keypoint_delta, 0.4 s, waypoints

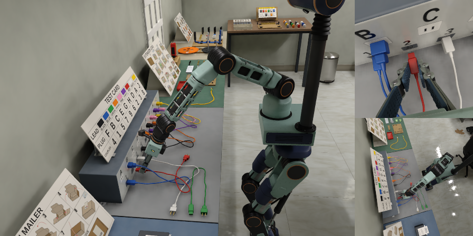R -222 910 1174, -46 88 7, 15 -1 99, 20. Base. Camera 968, -3 48 87, 100 7 0

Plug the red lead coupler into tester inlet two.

R495501502502499519497500479 B500500500
